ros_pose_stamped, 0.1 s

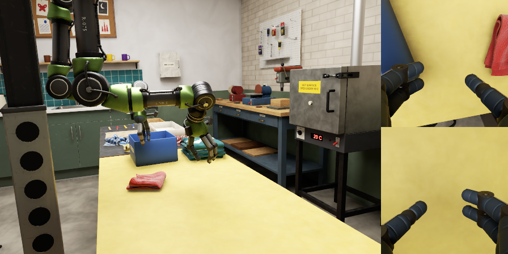R 421 -270 942, 23 -6 -97, 28 -95 12, 44, tips 0 -31 145, 12 30 147, -12 30 146. L 341 117 952, 10 -2 -100, -55 -84 -3, 52, tips 0 35 146, 12 -34 147, -12 -34 146. Base. Camera -111 -1113 1227, 49 86 -17, 86 -50 -4
right_pose: {position: {x: 0.4205, y: -0.2701, z: 0.9415}, orientation: {x: 0.982, y: 0.146, z: 0.113, w: 0.046}}
right_gripper: {position: 0.0443}
right_thumb: {thumb_x: 0.0000, thumb_y: -0.0313, thumb_z: 0.1454}
right_index: {index_x: 0.0115, index_y: 0.0300, index_z: 0.1467}
right_middle: {middle_x: -0.0115, middle_y: 0.0302, middle_z: 0.1465}
left_pose: {position: {x: 0.3408, y: 0.1167, z: 0.9522}, orientation: {x: -0.957, y: 0.285, z: -0.049, w: 0.002}}
left_gripper: {position: 0.0522}
left_thumb: {thumb_x: 0.0000, thumb_y: 0.0354, thumb_z: 0.1458}
left_index: {index_x: 0.0115, index_y: -0.0342, index_z: 0.1467}
left_middle: {middle_x: -0.0115, middle_y: -0.0336, middle_z: 0.1464}
base: {forward: 0.0000, left: 0.0000, turn_left: 0.000}

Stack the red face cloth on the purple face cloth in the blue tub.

right_pose: {position: {x: 0.4205, y: -0.2700, z: 0.9415}, orientation: {x: 0.982, y: 0.147, z: 0.113, w: 0.046}}
right_gripper: {position: 0.0441}
right_thumb: {thumb_x: 0.0000, thumb_y: -0.0319, thumb_z: 0.1454}
right_index: {index_x: 0.0115, index_y: 0.0299, index_z: 0.1467}
right_middle: {middle_x: -0.0115, middle_y: 0.0309, middle_z: 0.1461}
left_pose: {position: {x: 0.3393, y: 0.1113, z: 0.9487}, orientation: {x: -0.957, y: 0.285, z: -0.049, w: 0.002}}
left_gripper: {position: 0.0536}
left_thumb: {thumb_x: 0.0000, thumb_y: 0.0364, thumb_z: 0.1458}
left_index: {index_x: 0.0115, index_y: -0.0344, index_z: 0.1468}
left_middle: {middle_x: -0.0115, middle_y: -0.0356, middle_z: 0.1464}
base: {forward: 0.0001, left: 0.0001, turn_left: 0.000}
